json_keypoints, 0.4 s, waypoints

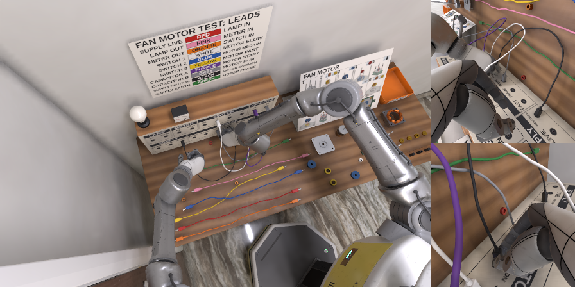R 732 -211 68, 51 -58 -64, 50 80 -33, 0, tips 17 41 135, 17 63 136, 7 49 68, -12 47 60. L 764 25 198, 74 -21 -63, 50 80 32, 9, tips 16 -33 134, 17 -69 136, 7 -47 80, -11 -43 71. Base. Camera 480 174 1187, 22 -25 -94, -77 -64 -1
{"right": {"points": [670.9, -142.1, 144.4, 727.2, -219.2, 71.0, 737.1, -203.1, 64.5], "thumb": [16.9, 40.9, 135.0], "index": [16.9, 63.3, 136.1], "middle": [7.2, 49.1, 67.8], "ring": [-11.6, 47.1, 59.7]}, "left": {"points": [674.4, 50.7, 274.1, 770.9, 36.9, 202.7, 756.4, 13.9, 193.3], "thumb": [15.6, -32.7, 134.4], "index": [16.6, -68.5, 135.7], "middle": [7.0, -46.8, 79.8], "ring": [-10.6, -43.2, 71.1]}, "base": [0.0, 0.0, 0.000]}

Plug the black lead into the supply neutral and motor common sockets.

{"right": {"points": [672.8, -142.4, 143.8, 729.3, -219.8, 70.9, 739.3, -203.7, 64.4], "thumb": [16.9, 39.8, 135.0], "index": [16.9, 64.4, 136.1], "middle": [7.0, 48.8, 67.2], "ring": [-11.1, 46.5, 60.1]}, "left": {"points": [674.0, 50.8, 268.1, 771.1, 40.5, 196.9, 757.9, 16.9, 188.1], "thumb": [15.1, -33.5, 133.5], "index": [16.3, -68.4, 135.6], "middle": [6.9, -46.3, 79.2], "ring": [-10.6, -43.2, 71.2]}}
